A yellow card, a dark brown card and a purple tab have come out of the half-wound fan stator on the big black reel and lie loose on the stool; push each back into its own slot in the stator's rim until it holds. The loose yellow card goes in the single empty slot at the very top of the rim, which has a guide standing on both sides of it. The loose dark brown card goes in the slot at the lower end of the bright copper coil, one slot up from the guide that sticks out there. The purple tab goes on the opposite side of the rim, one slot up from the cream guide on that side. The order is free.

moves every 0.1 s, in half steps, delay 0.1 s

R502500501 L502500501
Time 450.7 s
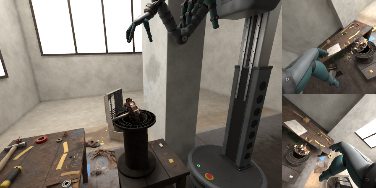C516 R499481439500600500405500468096t515488623i521606624m504606625r487607622l472604602e563476475 L544480359500600500595500532096t515512623i521394624m504394625r487393622l472396602e616466337

Rm500498500
Ri498500500m500481499r500489501l500498501
Ri496500500m500456485r500458494l502476507
Ri495500500m502445462r502437467l506446496
Rm502459456r503450447l507439468
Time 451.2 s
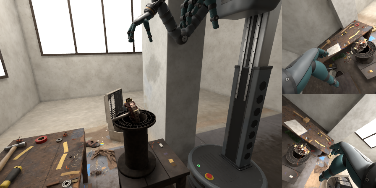C516 R499481439500600500405500468086t515488623i518605624m504572617r487577620l473589608e563476475 L544480359500600500595500532096t515512623i521394624m504394625r487393622l472396602e616466337

Ri498500500m502483469r502477457l505462455
Rl501489465
Rm500499494l500500486
Rm500500496r500500498l501500497
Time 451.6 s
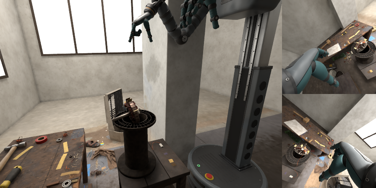C516 R499481439500600500405500468072t515488623i516605624m506544578r490539571l478538564e563476475 L544480359500600500595500532096t515512623i521394624m504394625r487393622l472396602e616466337

Rm500500497r500500498l501500498 Lt507496501i500497499m500499500
Rr500500498 Lt537474501i501491496m500491499r500496499
Rr500500498l500500498 Lt558443487i503475486m500478495r499487495l497496497
Rr500500498 Lt550418467i505470479m500461483r497472485l494491493
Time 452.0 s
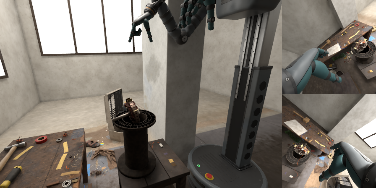C516 R499481439500600500405500468072t515488623i515605624m506544575r490539569l479538562e563476475 L544480359500600500595500532095t539499625i522389622m504388625r487391621l472396602e616466337

Rl500500499 Lt510412453i505473478m500465479r496470480l490484486
Rr500501499l500501499 Lt485439464i503484485r496479484l491484485
Rr500501499 Li501494494m500491491l494492492
Lt487491496i499500500m500499499r499498498
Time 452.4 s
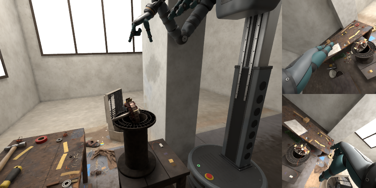C516 R499481439500600500405500468072t515488623i515605624m506544575r490540567l479539560e563476475 L544480359500600500595500532034t566403578i527360601m504349604r483359601l462381590e616466337

L502498501t495506506i493526520m500520515r500511509l499501501
Lt492521512i490559528m500575519r503554520l502523512
Lt483535511i492580520m502601485r506592496l511562506
Lt471543500i497562506m502580455r507584457l515575477
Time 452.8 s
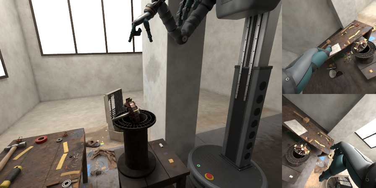C516 R499481439500600500405500468072t515488623i515605624m506544575r490540566l479539560e563476475 L544480359500600500595500532000t554412587i517399626m503399625r484393619l463396601e616466337

Lt472534494m503534455r505545448l511551457
Lt482522494l507517464
Lt492509497m500501494l503501485
Lt497503497i500502499m500500498r500500497l501500495
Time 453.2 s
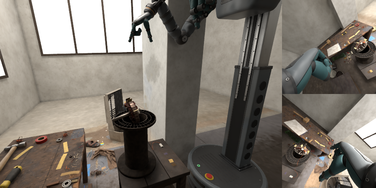C516 R499481439500600500405500468072t515488623i515605624m506544575r490540566l479539560e563476475 L544480359500600500595500532000t524452583i516446626m506456576r490460568l477461563e616466337

R508508490t500506501i500495501 L493494512500502506500t498503498i501506498
R512522470502500501500t500511501i500489501e505504503 L479484529498506515500
R520536453505500503500t500512501i500488501e508506500 L468474542496510524500i501504499
R524546444507500502500t500511499i500487495e510506497 L460468552498514530500t499501500i500503499
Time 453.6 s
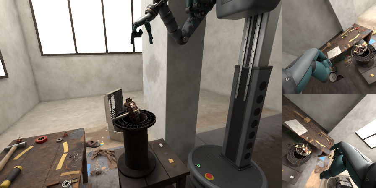C516 R501484434499600502405500468059t515496624i516597625m506544575r490540566l479539560e564477475 L540477363493600499595507529000t522455580i517452624m506456575r490460566l477461560e615467338

R529554432507500502500t500511493i500487487e507504494 L456466558496516532500
R534560427507500502500t500512485i500487483e504502491 L452464561497516534500i500501500
R538564425507500502500t501511484i501490488e503502487 L452464561497514536500i500499501
R543568428507500504500t501509489e496498486 L452466561497514536500
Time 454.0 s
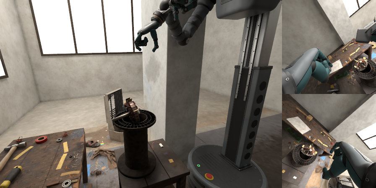C516 R508499417498600508405501468032t516513611i516577609m506544575r490540566l479539560e566478473 L527469377465594499592535516000t521456580i517453624m506456575r490460566l478461560e608470344

R552570438507500504500t500505495e494496491 L452466561497516534500
R559572451507500502500t500503498i500497499e505504488 L452466561497516534500
R564574462507500502500i500499499e524514481 L452466561497516534500
R569572471507500502500t500504499i500496499m500500498r500500499l500500499 L454466558497516534500
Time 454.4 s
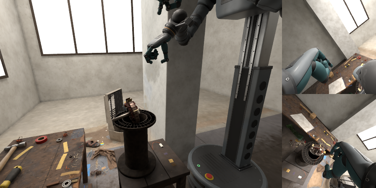C516 R518513407496599514405500468025t516519606i516574607m506544575r490540566l479539560e566478471 L516462389445583502583555506000t521456580i518454624m506456575r490460566l478461560e605472349

R565564478505500503500t500502500i500499500m500500499l501500500 L455468556497514534500
R558556484505500503500t500502500i500498500 L458472553498512532500
R547546489504498501500t501506499i501494499m500500498r500500498l500500498 L465476545499512525500
R539536490504498501500t500499500i500499500m500500501r500500501l500499500 L471480537498510521500
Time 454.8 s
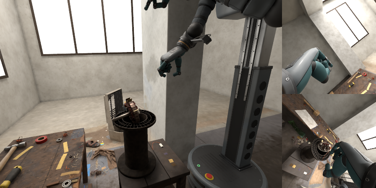C516 R532527402493598518405500468021t516521606i517571607m506544574r490540566l479539560e574483467 L505455401427568507568573496000t521456580i518454624m506456575r490460566l478461560e600474356

R526524495t500499501i499502501r500500501l500500501 L482486524498506515500
R512508499t500498501i499504501l500500501 L494494510
hold
hold
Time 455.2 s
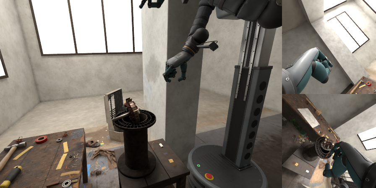C516 R536531401493598520405500468021t516522607i517572608m506544574r490540566l479539560e578484466 L502452405422562509561579493000t521456580i518454624m506456575r490460566l478461560e598474360

hold
hold
hold
L504498501
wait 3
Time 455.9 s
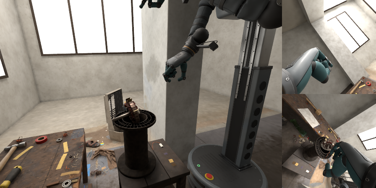C516 R536531401493598520405500468021t517522607i517572608m506544574r490540566l478539560e578484466 L502452405422562509561579493000t521456580i518454624m506456575r490460566l478461560e598474360

R501502502 L502500501
R501506502e496504499 L502506501e497504497
R502512501e496512499 L502512501e497510497
R502518501e498520499 L500518500e498518499
R502524501e498526499 L502524501e498526499
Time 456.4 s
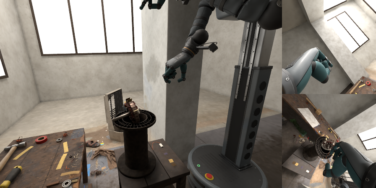C516 R536533401493598520405500468021t517522607i517572608m506544574r490540566l478539560e578485466 L502454405422562509561579493000t521456580i518454624m506456575r490460566l478461560e598476359

R502530501e498532499 L502530501e498532499
R500536500e499536496 L502536501e498536499
R500542500e499540496 L502542501e500540500
R502548501e499542498 L502548501e502544501
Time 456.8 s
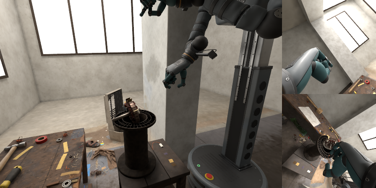C516 R536540401493598520405500468021t517522607i517572608m506544574r490540566l478539560e577492466 L502461405422562509561579493000t521456580i518454624m506456575r490460566l478461560e598482359

R502550501e501542498 L502550501e504546501
R502546501e499540498 L502546501e502542501
R502538501e498538499 L501540502e500540500
R501536502e498538499 L500538500e498538501
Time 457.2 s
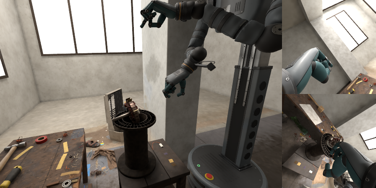C516 R536551401493598520405500468021t517522607i517572608m506544574r490540566l478539560e578502466 L502471405422562509561579493000t521456580i518454624m506456575r490460566l478461560e599492359

R500538500e499538498 L502538501e498538499
R502540499e499540496 L502538501e499540498
R502540501e499540498 L502540501e500540500
R501538502e498538499 L502538501e500538500
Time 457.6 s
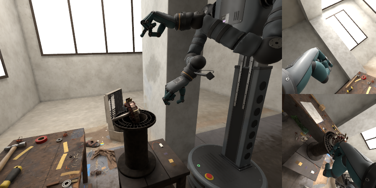C516 R536561401493598520405500468021t517522607i517572608m506544574r490540566l478539560e578513466 L502481405422562509561579493000t521456580i518454624m506456575r490460566l478461560e599504359

R501536502e498538499 L502536501e498538499
R502538501e499540498 L502538501e498540499
R502540501e499540498 L502538499e498540499
R500538500e498540499 L502538499e498538499
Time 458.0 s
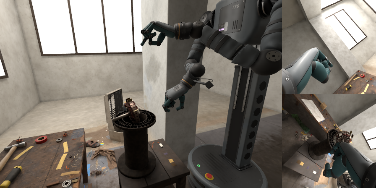C516 R536568401493598520405500468021t517522607i517572608m506544574r490540566l478539560e578519466 L502489405422562509561579493000t521456580i518454624m506456575r490460566l478461560e599510359

R500540500e498540499 L502540501e500540500
R502540501e499540498 L501540502e500540500
R502538501e499540498 L501538502e498540501
R502538499e498540499 L502538501e498540499
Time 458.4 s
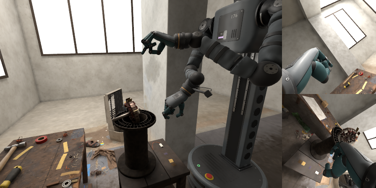C516 R536578401493598520405500468021t517522607i517572608m506544574r490540566l478539560e578528466 L502498405422562509561579493000t521456580i518454624m506456575r490460566l478461560e599519359

R500540500e498540499 L502540501e500542500
R501540502e499540498 L502540501e500540500
R501538502e499540498 L502538501e499538498
R502540501e499540498 L502540501e500540500
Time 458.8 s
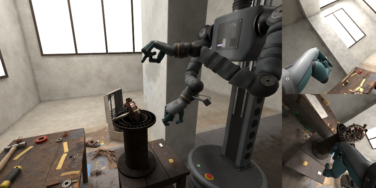C516 R536587401493598520405500468021t517522607i517572608m506544574r490540566l478539560e578537466 L502507405422562509561579493000t521456580i518454624m506456575r490460566l478461560e599528359

R502540499e498540499 L500540500e500540500
R502538499e498540499 L500538500e498540499
R501540502e499540498 L502540501e499540498
R501538502e499540498 L502538501e500540500
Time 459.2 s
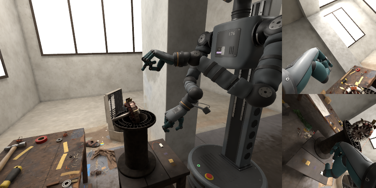C516 R536596401493598520405500468021t517522607i517572608m506544574r490540566l478539560e578547466 L502516405422562509561579493000t521456580i518454624m506456575r490460566l478461560e599537359

R501538502e499540498 L502538501e500540500
R500540500e498540499 L502540501e500540500
R502542499e498540499 L501540502e499540498
R502540499e499540498 L500540500e498540499
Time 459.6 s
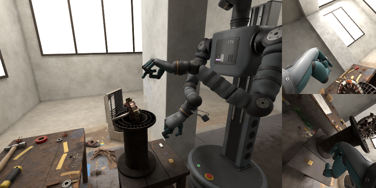C516 R536605401493598520405500468021t517522607i517572608m506544574r490540566l478539560e578556466 L502525405422562509561579493000t521456580i518454624m506456575r490460566l478461560e599546359

R501540502e499540498 L502540499e500540500
R501538502e499540498 L502538501e500540500
R502540501e499540498 L502540501e500540500
R502540501e498540499 L501540502e500540500
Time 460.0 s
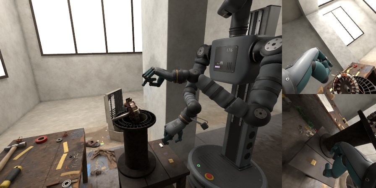C516 R536614401493598520405500468021t517522607i517572608m506544574r490540566l478539560e578565466 L502534405422562509561579493000t521456580i518454624m506456575r490460566l478461560e599555359

R500538500e498540499 L500538500e499540498
R500538500e498540499 L502538501e498540499
R502538499e499540498 L502538501e499540498
R501536502e499540498 L502536501e498538499
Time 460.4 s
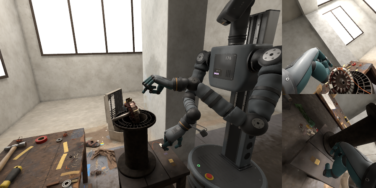C516 R536623401493598520405500468021t517522607i517572608m506544574r490540566l478539560e578574466 L502543405422562509561579493000t521456580i518454624m506456575r490460566l478461560e599564359

R501530502e498540499 L500530500e496536499
R501524502e498534499 L500524500e494530500
R500518500e498522499 L502516501e498520499
R502512499e498512499 L502510501e500512500
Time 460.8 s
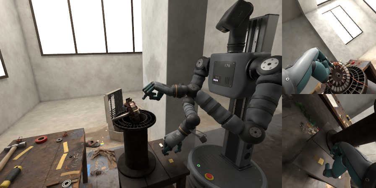C516 R536630401493598520405500468021t517522607i517572608m506544574r490540566l478539560e578582466 L502550405422562509561579493000t521456580i518454624m506456575r490460566l478461560e598572359

Le500504500
hold
hold
hold
L494514500
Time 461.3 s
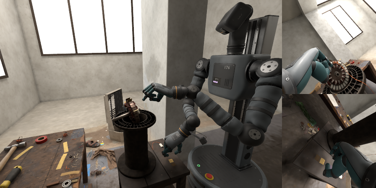C516 R536631401493598520405500468021t517522607i517572608m506544574r490540566l478539560e577584466 L502552405422562509561579493000t521456580i518454624m506456575r490460566l478461560e598574359

L482526496
L481528497
L482524496
L487522497
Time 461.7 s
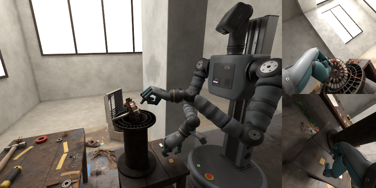C516 R536631401493598520405500468021t517522607i517572608m506544574r490540566l478539560e577584466 L499556404422562509562579493000t521456580i518454624m506456575r490460566l478461560e599575360

L491520498
L496516499
L500510500501500502500
L504508501
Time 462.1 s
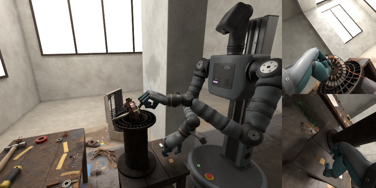C516 R536631401493598520405500468021t517522607i517572608m506544574r490540566l478539560e577584466 L496561404422562509561579493000t521456580i518454624m506456575r490460566l478461560e600576361

L507508502i499498501
L507506504
L507506504i500499500
L507506504
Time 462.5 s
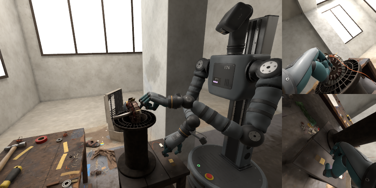C516 R536631401493598520405500468021t517522607i517572608m506544574r490540566l478539560e577584466 L497562404421561509561579493000t521456580i517452624m506456575r490460566l478461560e601577362

L507506504
L507506504i500501500
L507506504i500502500
Li500501500
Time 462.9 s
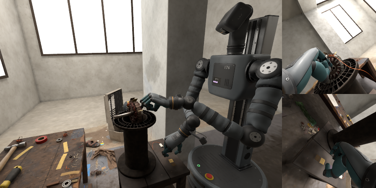C516 R536631401493598520405500468021t517522607i517572608m506544574r490540566l478539560e577584466 L498564405421561509561579493000t521456580i517452625m506456575r490460566l478461560e603578363

hold
L503496503
L509488504499500498500
L526480497499502496500i500502499
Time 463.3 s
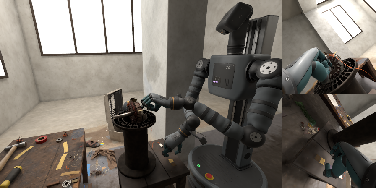C516 R536631401493598520405500468021t517522607i517572608m506544574r490540566l478539560e577584466 L499564405421561509561579493000t521456580i517451625m506456575r490460566l478461560e603578363

L543476484498504492500
L551476466499504488500i500499500e515474434
L545482446498506486500i500499500
L527492424496508485500i500501500
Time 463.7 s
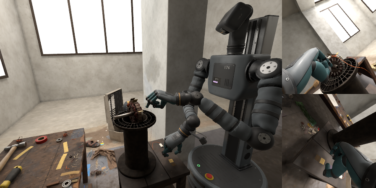C516 R536631401493598520405500468021t517522607i517572608m506544574r490540566l478539560e577584466 L507559401425566510565575491000t521456580i517453624m506456575r490460566l478461560e605575354

R501502502 L508502407496508485500i500502500
R501508502 L494506402498508484500i500501500
R501516504 L489508406498508484500i500499500
R501520504 L490508416498506486500
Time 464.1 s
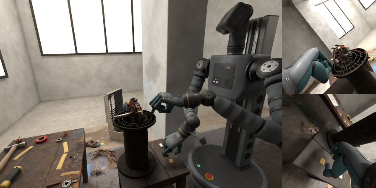C516 R536632401493598520405500468021t517522607i517572608m506544574r490540566l478539560e577584466 L510560382435575513573567485000t521456580i517454624m506456575r490460566l478461560e611562335

R499520504 L491506430499504488500
R499518504 L493506444499504490500i500498501
R501518504 L494504456498504492500i500498501
L498502476
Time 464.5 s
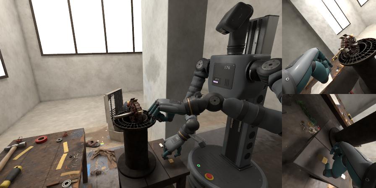C516 R536636402493598520405500468021t517522607i517572608m506544574r490540566l478539560e578584466 L508562365442580514578559481000t521456580i518454624m506456575r490460566l478461560e614549326

R501502502 L501500496499500498500
hold
L501498504
hold
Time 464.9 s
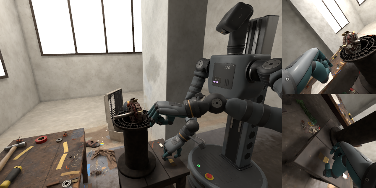C516 R536638402493598520405500468021t517522607i517572608m506544574r490540566l478539560e579584466 L508562362444582514579557480000t521456580i518453624m506456575r490460566l478461560e615547325

hold
hold
L501498504
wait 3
R500508500
R501516502
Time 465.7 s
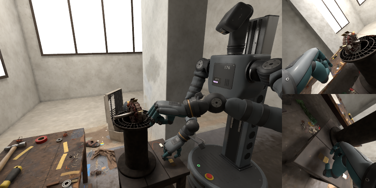C516 R536638402493598520405500468021t517522607i517572608m506544574r490540566l478539560e579584466 L508562362444582514579557480000t521456580i518453624m506456575r490460566l478461560e615547325

R502516501
R502514501500502500500
R500512500
R500510500
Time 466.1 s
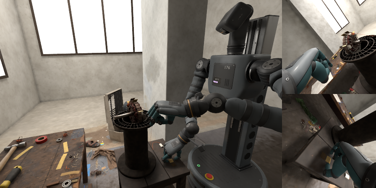C516 R536642402493598520405500469021t517522607i517572608m506544574r490540566l478539560e579584466 L508562362444582514579557480000t521456580i518453624m506456575r490460566l478461560e615547325

hold
R502502501
Rt500503500i500498501 L501500502
Rt501505500i501496501
hold
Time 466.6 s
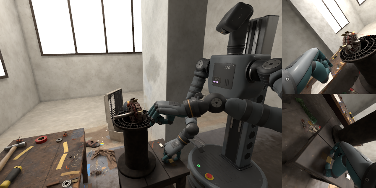C516 R536642402493598520405500469019t517523607i517571607m506544574r490540566l478539560e579584465 L508562362444582514579557480000t521456580i518453624m506456575r490460566l478461560e614547325

Ri500495501
Ri500495501
Rt500501500
Rt500502500i501495500
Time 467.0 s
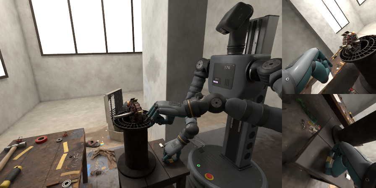C516 R536642402493598520405499469013t518527607i517566608m506544574r490540566l478539560e579584465 L508562362444582514579557480000t521456580i518453624m506456575r490460566l478461560e614547325

R503504503499500498500t500503500i501495500
Rt500503500i500495500
Rt500503500i500496501
Rt500500499i500499500
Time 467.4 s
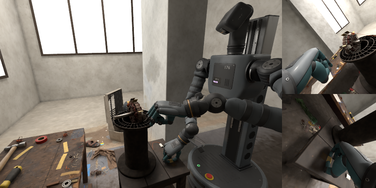C516 R536642402493598519405500469008t517529607i518562608m506544574r490540566l478539560e579584465 L508562362444582514579557480000t521456580i518453624m506456575r490460566l478461560e614547325

Rt500502498i500497498m500500497r500500497l501500498
hold
Rt501504499i501496499m500500497r500500497l501500497
Rt500503499m500500497r500500497
